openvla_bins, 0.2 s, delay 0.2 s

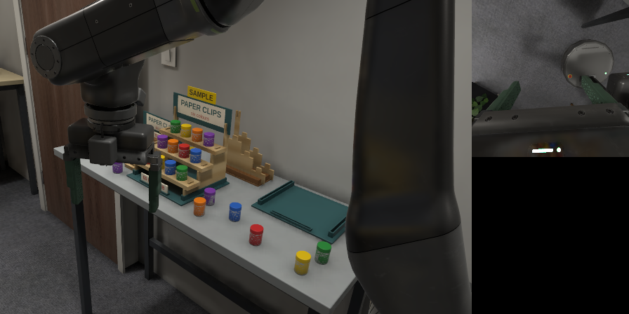R -187 65 570, -8 92 38, 99 10 -3, 110. Base. Camera 1358, 9 -92 -38

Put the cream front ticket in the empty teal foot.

129 128 128 128 128 128 255 123 166 104
